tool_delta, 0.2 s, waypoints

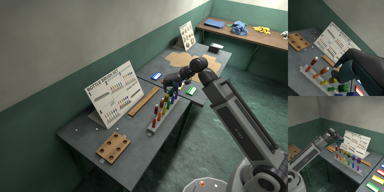R 171 583 702, 0 100 -1, -89 0 46, 0, tips 15 41 121, 16 63 122, 7 33 70, -8 29 64, -17 31 56. Base. Camera 874, 4 66 75, 100 -6 0

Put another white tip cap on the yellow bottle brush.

R454507502500499508500t501509497i501492498m500500500r500499500l500500500 B500500500
